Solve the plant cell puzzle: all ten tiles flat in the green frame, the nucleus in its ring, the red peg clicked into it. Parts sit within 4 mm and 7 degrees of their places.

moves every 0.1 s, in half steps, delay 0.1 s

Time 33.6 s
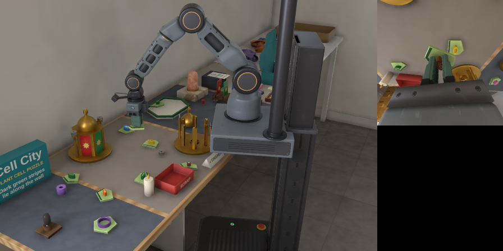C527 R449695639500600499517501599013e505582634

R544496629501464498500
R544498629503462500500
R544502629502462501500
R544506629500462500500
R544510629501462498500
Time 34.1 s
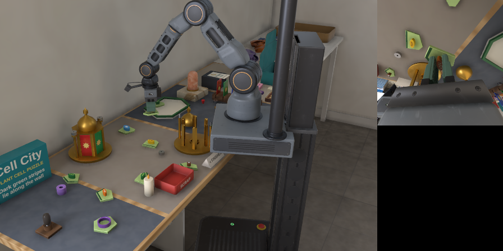C527 R461694673500600500483500599013e511579650

R543512627503462500500
R543516627503462500500
R543524627500464500500
R543532625500464500500
R541540618501466498500
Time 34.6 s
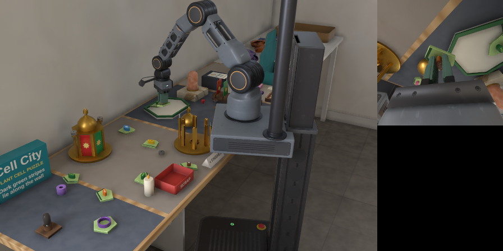C527 R473698706500600499451500587013e515584667

R532554594503472500500
R523564565502482501500
R511562533502490501500
R502550513
R499528502
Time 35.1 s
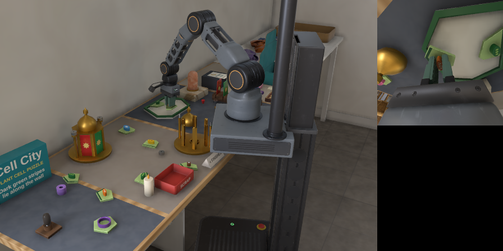C527 R479712724500600500436500577013e515597682

hold
hold
R500508500
R499516502
R499518502
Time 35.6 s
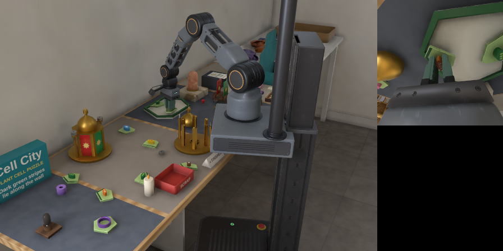C527 R479716724500600500436499577013e514600683

R500514500
R501510498
R504508495
R503508497
R501508498
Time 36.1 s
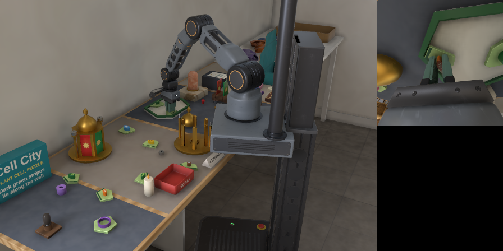C527 R479719724499600501436499577013e513602684

hold
hold
R500500500498500499520
hold
hold
hold
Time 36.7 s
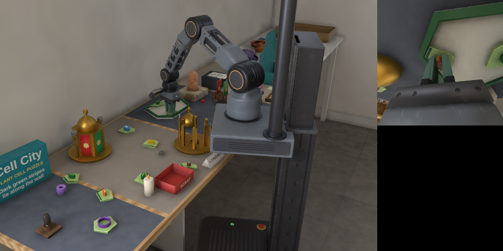C527 R479720724500600500436500577013e513603684

R500498500
R500498500
hold
hold
R500474500
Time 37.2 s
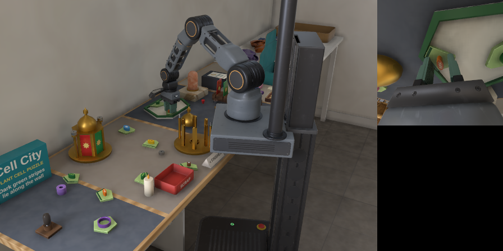C527 R479720724500600500436500577033e513603684

R498446493500502500500
R489422464502512501503
R480416429500522500500
R470428400500532500500
R465450382500538500500
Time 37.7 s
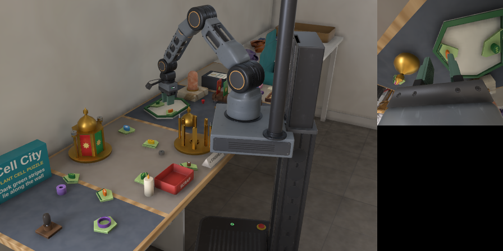C527 R476703714499600500445499583033e516591676

R462466374498540499503
R461474371498542499500
R461480371498542499500
R461486371500542500500
R460490370500542500500
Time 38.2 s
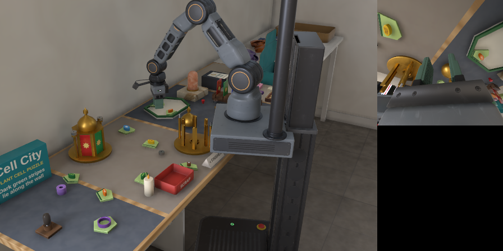C527 R466695681500600501480499598036e514580657

R461492368497542500500
R461494368497542500500
R460496370500542500500
R458498368500542500500
R460500367499542502500
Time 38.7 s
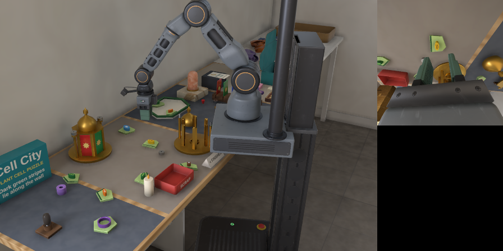C527 R455693646500600501518499598036e510578640

R461502368499542502500
R461504368498544499500
R458506368497544500500
R458508368499542502500
R461510368500542500500
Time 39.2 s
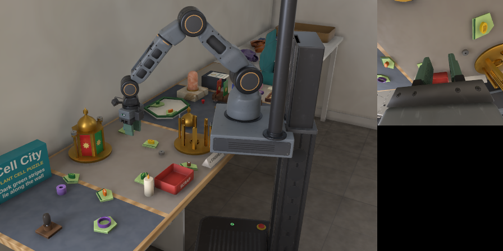C527 R445693611500600500555499584036e505583623

R461512368500542500500
R460516370499542502500
R460518370499542502500
R460522370497542500500
R461524371499540502500
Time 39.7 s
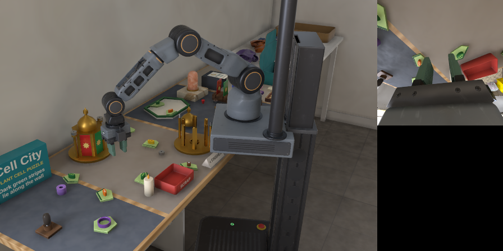C527 R434697577501600501582499557036e498596606

R467528386499536502500
R472532407500530500500
R480534435500522500500
R487534460499514502500
R495520482
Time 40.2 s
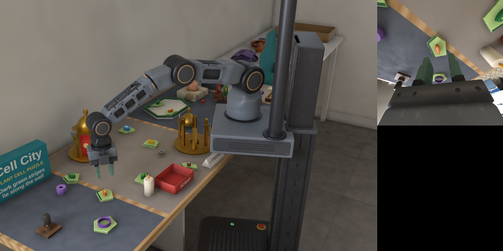C527 R427704553501600501595499533036e494620593

R497508495
hold
hold
R498524499500494500500
R497550497500488500500
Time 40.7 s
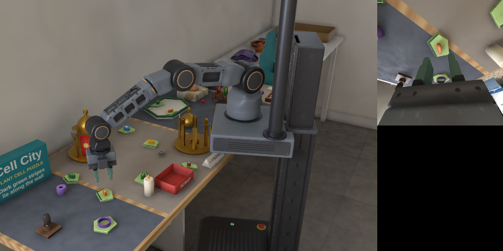C527 R426707551500600500595500531036e493624592

R497564497500490500500
R497560500
R499546502500498500500
R500528500
R500512500
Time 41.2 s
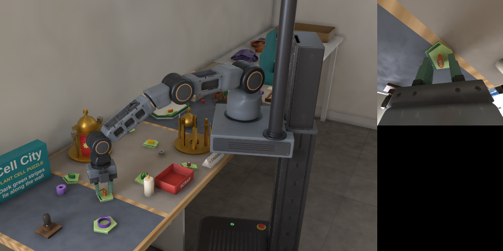C527 R425721551500600500593500537036e492636591

hold
hold
R500500500
R500500500500500500464
hold
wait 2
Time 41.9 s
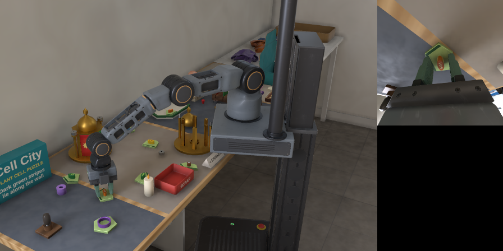C527 R425722551500600500593500537031e492638591

hold
hold
hold
hold
R500474500
R499446504
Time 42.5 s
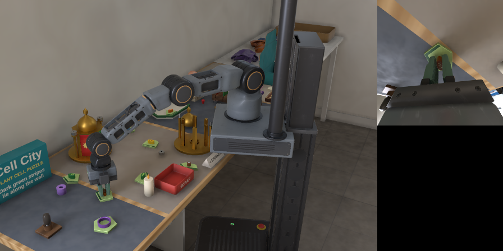C527 R425722551500600500593500537013e492638591

R491420535500502500500
R482410569500504500500
R474408594498506499500
R472418603498506499500
R473432595500506500500
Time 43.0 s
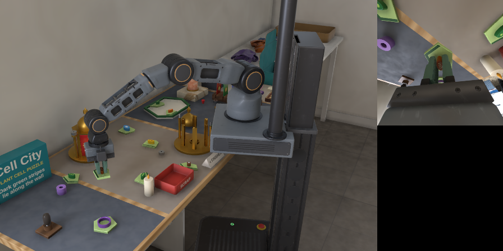C527 R422702563500600500594500535013e491618598

R477444581503506500500
R483460562
R487474545500502500500
R495486524500502500500
hold
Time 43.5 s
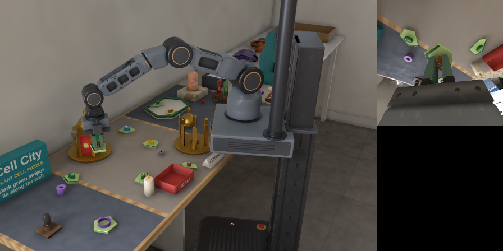C527 R417689583500600500595500531013e491607608

hold
hold
hold
B494500498
B484500493
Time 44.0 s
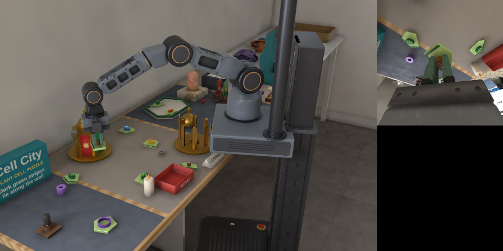C527 R417688584500600500595500531013e491607609

B472500487
B462501482
B452501478
R502498501 B445501476
R502498501 B439501474
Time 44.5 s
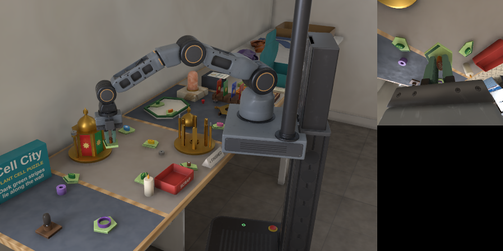C527 R430688589500600500597500526013e506607610

B435502471
B433502470
B433502471
B436502473
B441502475
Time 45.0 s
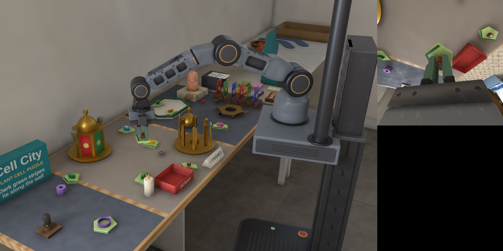C527 R461688598500600500599500515013e538607611

B448501479
B456501482
R498500499 B465501485
B476501489
B488500496
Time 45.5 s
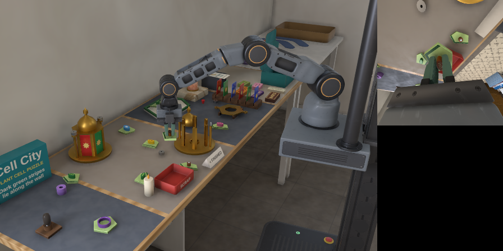C527 R485688603500600500600500507013e563607609

R498502499
hold
hold
hold
B501500500
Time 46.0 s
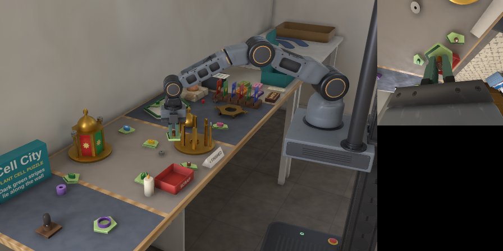C527 R487688602500600500600500507013e566607609

B507500496
B519500491
B532499483
B543499477
R499502504 B551499473
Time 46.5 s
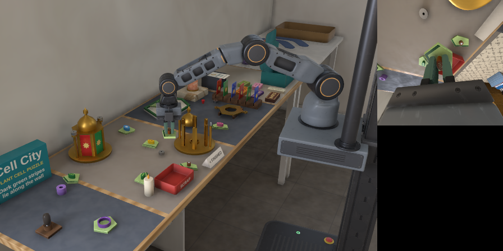C527 R481688608500600500600500505013e559607613

B559498471
B563498468
B566498468
B564498470
B561498470
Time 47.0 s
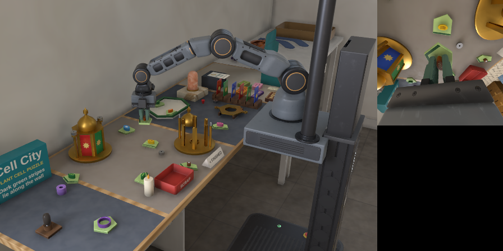C527 R453688641500600500600500493013e531607637

B555498474
B547499478
R501498498 B537499483
R501498496 B525499489
B512500495
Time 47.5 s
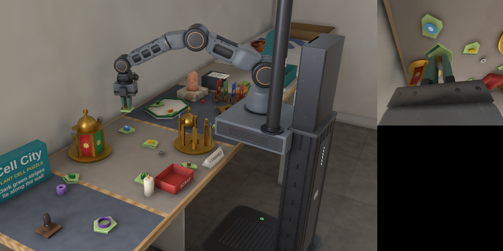C527 R431689671500600500599499484013e509607659

R503498497
hold
hold
hold
R513502530500504500500
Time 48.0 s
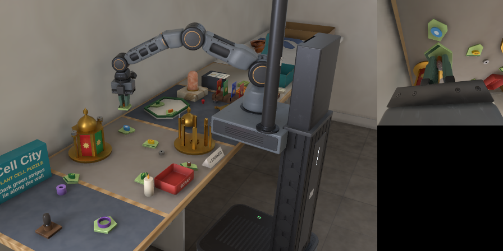C527 R429688674500600500599500483013e507607661

R529504565500510500500
R542506598500516500500
R550508613500518500500
R554512621500520500500
R554512624500520500500
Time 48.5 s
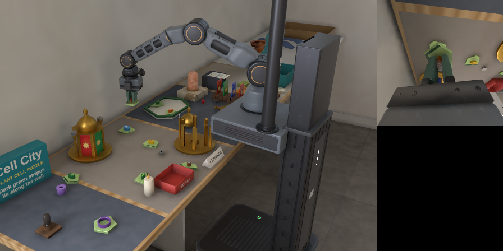C527 R438690692500600500596500473013e511603670

R555514622500518500500
R555514622501518498500
R554518621501520498500
R552520623502520501500
R554524621500520500500
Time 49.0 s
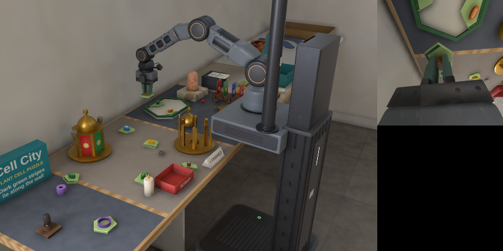C527 R453694725500600500590499456013e517605686

R554524621500518500500
R552532617501518498500
R549540611503518500500
R540554588502514501500
R527562561500510500500
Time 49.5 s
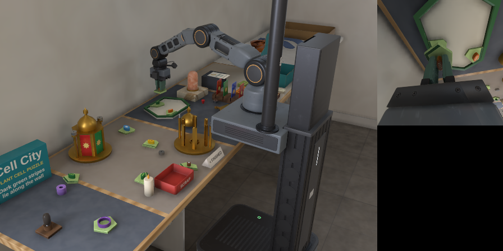C527 R467702756500600500581499441013e523618703

R512558529
R502548510
R500526500
R498510499
hold
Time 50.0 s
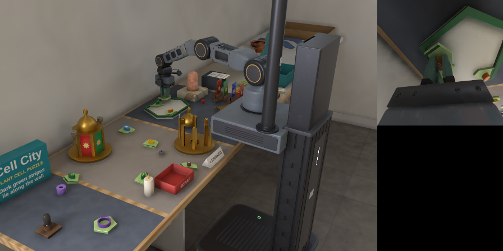C527 R471715765501600500578499438013e524632708

hold
hold
hold
R504504498
R507508498
R506510500
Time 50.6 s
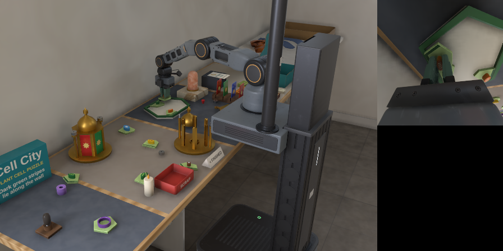C527 R471716764500600500578499438013e524632708

R503510500
R500512500
R500512500
R497510500
R495506503
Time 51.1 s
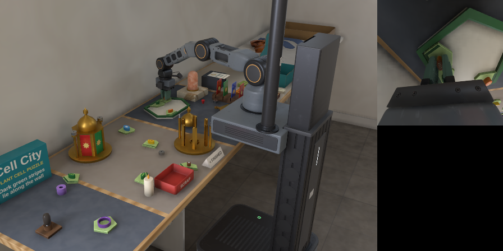C527 R472719764501600500578499438013e524634708

R495508503
R499510502
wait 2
R500502500500500500520
R500500500
hold
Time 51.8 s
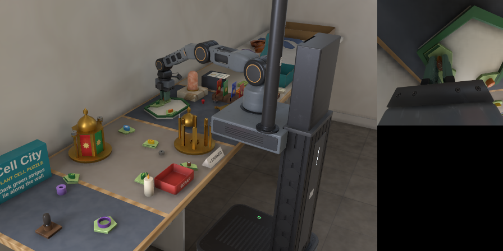C527 R471720765500600500578499438013e524637708

hold
hold
hold
hold
hold
R500474500500500500504
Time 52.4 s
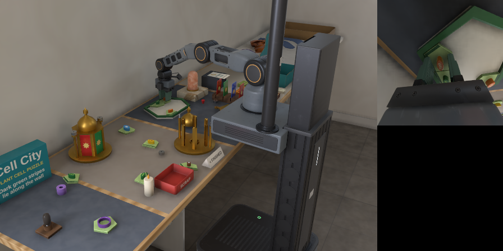C527 R471720765500600500578499438033e524636708

R503446497500498500500
R510426474502486501500
R520422446500472500500
R529422421500460500500
R536430404500450500500
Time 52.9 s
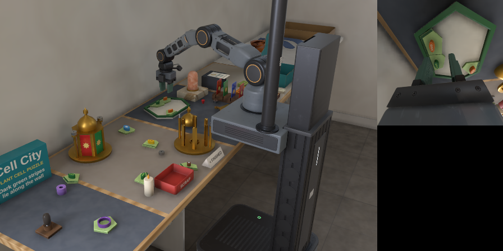C527 R473704757500600500586500449037e525617705

R539438391498442499500
R539444385498440499500
R537450384498440499500
R536454383498440499500
R534458381498438499500
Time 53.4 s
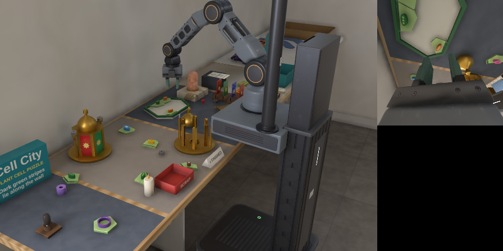C527 R483689728500600500600500499037e533587688

R533460380500438500500
R531464379498438499500
R530468377498436499500
R527472378498436499500
R526474376498436499500
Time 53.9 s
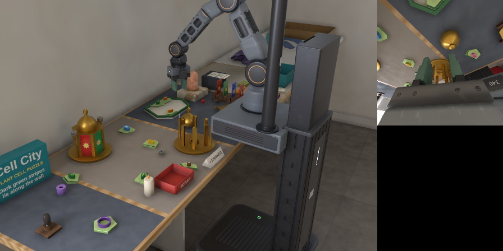C527 R492679696500600501584500554037e544571669

R524478375498436499500
R521482375498436499500
R520486374498436499500
R518488373498436499500
R517494371498434499500
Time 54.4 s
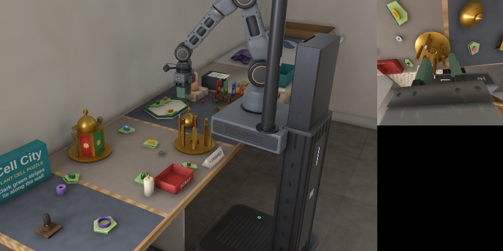C527 R497674662500600501540499592037e556564655

R515500373497434500500
R514508371497436500500
R511516372498436499500
R508528372498436499500
R506542375497438500500
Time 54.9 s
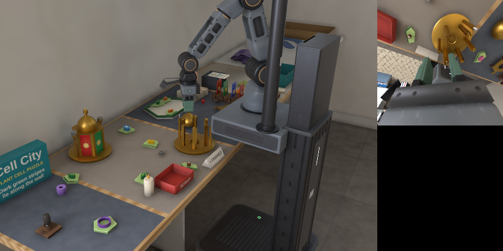C527 R501675629500600501482499598037e558564646

R503560384497444500500
R503580394500448500500
R501592416500458500500
R500594445497472500500
R499582470497486500500
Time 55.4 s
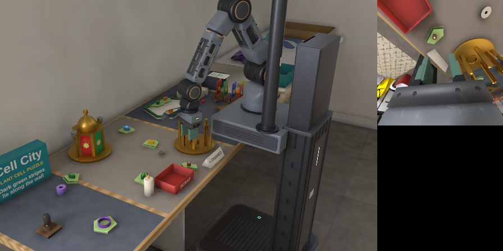C527 R502694602500600501441499581037e543572629

R499566486
R498540493
R498516499
hold
R500500500500498500500
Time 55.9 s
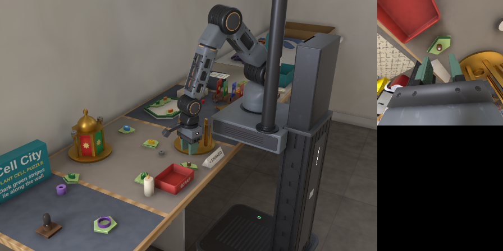C527 R502706600500600500438500578037e535581621

hold
hold
R498516499
R497540497
R497558497
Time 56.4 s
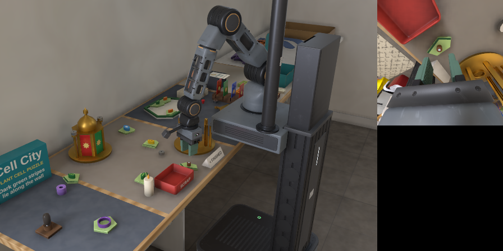C527 R502709599500600500437500578037e534582621

R498562499
R498550499
R500534500
R500518500
hold
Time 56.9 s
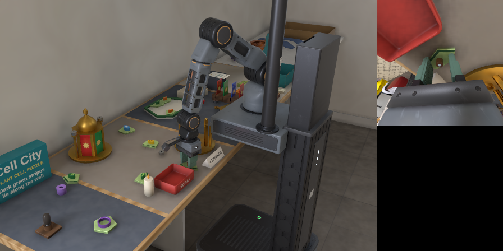C527 R502721599500600500437500578037e527592616

hold
R500500500500500500463
hold
hold
hold
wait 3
